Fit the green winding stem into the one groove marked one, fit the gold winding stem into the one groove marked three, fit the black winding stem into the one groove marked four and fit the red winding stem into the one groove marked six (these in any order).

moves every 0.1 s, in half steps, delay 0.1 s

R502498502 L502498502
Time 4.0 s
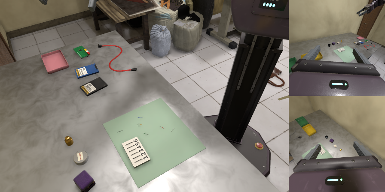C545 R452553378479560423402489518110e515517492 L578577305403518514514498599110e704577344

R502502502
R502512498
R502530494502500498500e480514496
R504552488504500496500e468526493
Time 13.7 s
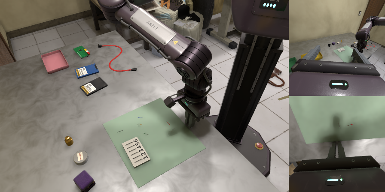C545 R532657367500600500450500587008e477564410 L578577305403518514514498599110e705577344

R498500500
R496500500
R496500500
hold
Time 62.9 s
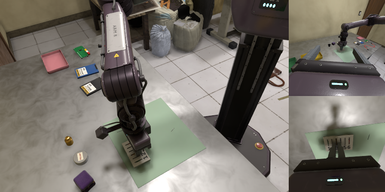C545 R487654339500600500454500589008e477561408 L578577305403518514514498599110e705577345

hold
hold
R500492502
R500486504498500502500
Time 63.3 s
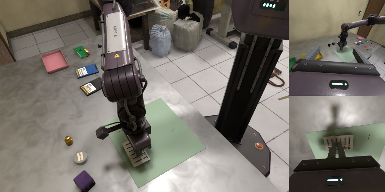C545 R487654339500600501454500589008e477561408 L578577305403518514514498599110e705577345

R498478508492502506500
R494476514486502512500e485482540
R487478524480502518500
R483484534474504519500
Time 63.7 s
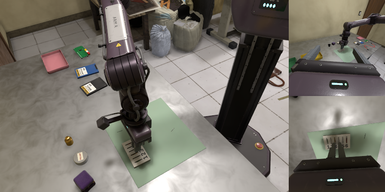C545 R485649342491599490455505589008e474558417 L578577305403518514514498599110e705576345

R475488549474506519500
R469492563480508514500
R466500565498508498500
R469508559516508484500
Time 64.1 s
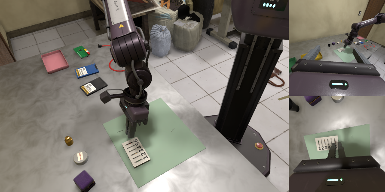C545 R478648356484597481460511591008e472555436 L578577306403518514514498599110e705577344

R473514545525506479500
R481516532527504477500
R491514522520502482500
R496514514514502490500
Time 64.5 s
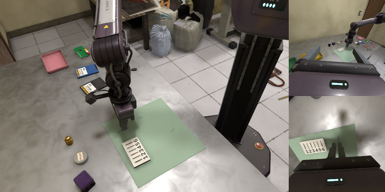C545 R475652362498600497463502593008e472556433 L578577305403518514514498599110e705577344

hold
R502502504502500498500
hold
hold
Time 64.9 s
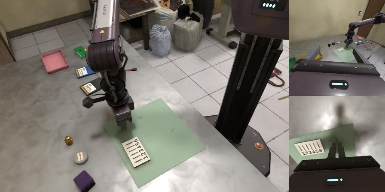C545 R474653363500600500464500593008e472556432 L578577305403518514514498599110e705577345

hold
hold
hold
R502498500
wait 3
R492504498
R482510494500498500500
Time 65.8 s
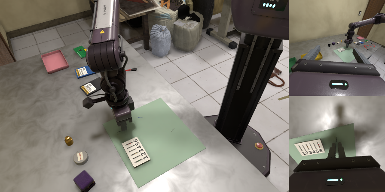C545 R474653362500600500464500593008e472556431 L578577305403518514514498599110e705577345

R484512496
R490512498
R498510500
R500506502
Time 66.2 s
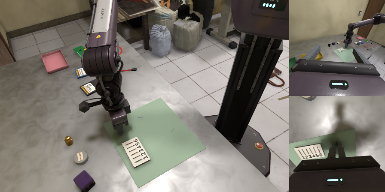C545 R471656361500600500463500593008e473558429 L578577305403518514514498599110e705577344

R500502504
R500500508
R498500510500490502500
R498500508500480500500
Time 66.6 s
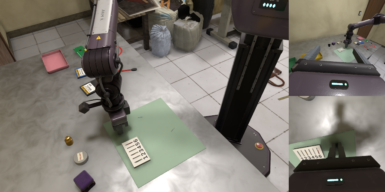C545 R471657362500600500462500593008e473557430 L578577305403518514514498599110e705577345

R496500510502472500500
R494500512502466500500
R494500512500462500500
R494500510500462500500
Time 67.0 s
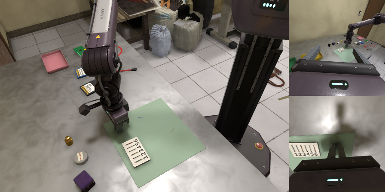C545 R469657364500600500439500579008e473557431 L578577305403518514514498599110e705577345

R494500510500462500500
R492500510500462500500
R492500510500462502500
R490500506500462502500e498490492
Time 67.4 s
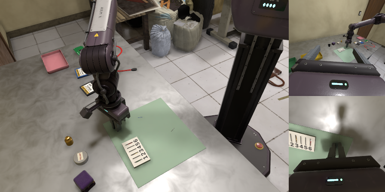C545 R468657366500600500419500558008e472556433 L578577305403518514514498599110e705577344

R490500506500462500500e498490490
R488500506502462500500e500496494
R490500506500462500500e500502494
R492500504500464500500
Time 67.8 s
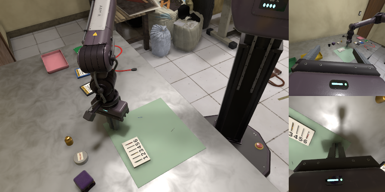C545 R466657366500600500406500535008e472555432 L578577305403518514514498599110e705576344

R492500506500468502500
R492500504500470502500
R492500504500476500500
R494500502500484500500
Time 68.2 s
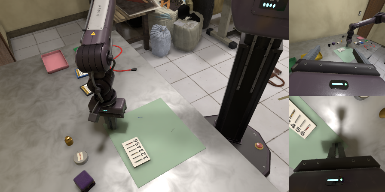C545 R464657366499600500401499511008e472554432 L578577305403518514514498599110e705577345

R500500502500492500500
R506500502
R510500500
R512500500500500498500
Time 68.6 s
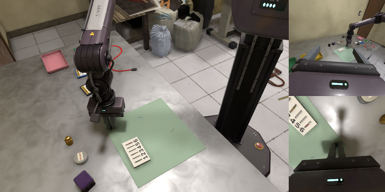C545 R464657366499600500400499506008e472554433 L578577305403518514514498599110e705577344

R514500500500492498500
R514500502500480500500
R514500502500472500500
R514500502500466500500
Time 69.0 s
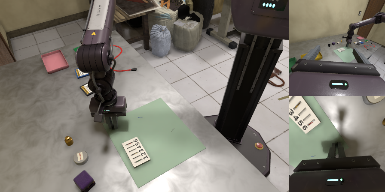C545 R466657367500600500400500495008e472554433 L578577305403518514514498599110e705577345

R514500502500464500500
R514500504500464500500
R514500506500464498500
R514500508500464498500
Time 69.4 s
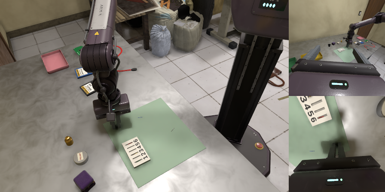C545 R468657367500600500405500469008e472554433 L578577305403518514514498599110e705577345

R514500510500464500500
R514500510500464500500
R514500508500462500500
R512500510500462500500
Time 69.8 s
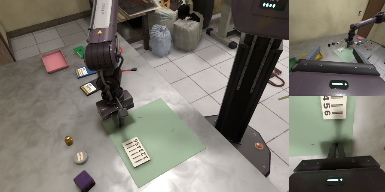C545 R471657369500600500418500443008e472554435 L578577305403518514514498599110e705577344

R510500510500464500500
R508500512502464500500
R508500514502464500500
R508500514500464500500
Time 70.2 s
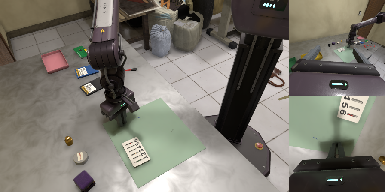C545 R473657370500600500437500422008e472553436 L578577305403518514514498599110e705577344

R508500514500464500500
R508500514500466500500
R506500516500472500500
R506500516500478500500
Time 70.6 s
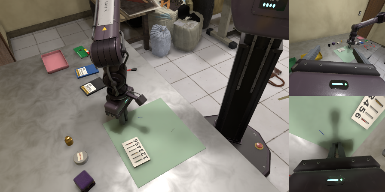C545 R474657373500600500460500409008e472553439 L578577305403518514514498599110e705577344

R506500518500488500500
R508500520
R508500520
R508500518
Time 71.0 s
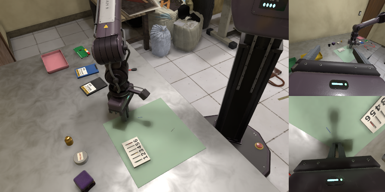C545 R475657377500600500467500406008e473552443 L578577305403518514514498599110e705577344

R508500518500504500500
R508500518500510500500
R506500514500522500500
R506500514500532500500
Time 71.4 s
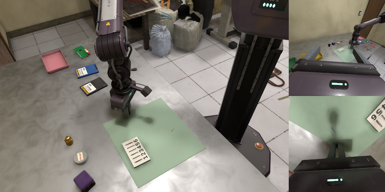C545 R477657381500600500459500409008e473552446 L578577305403518514514498599110e705577344

R508500512500536500500
R510500512500536500500
R510500510500536500500
R510500510500538500500 L502500502
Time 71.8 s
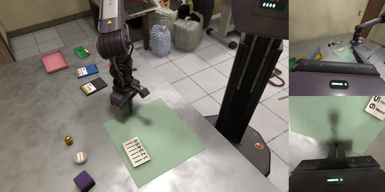C545 R478657383500600500438500422008e474551448 L578577305403518514514498599110e705577344

R512500510500538500500
R512500508500536500500
R512500508500532500500
R510500506500526500500
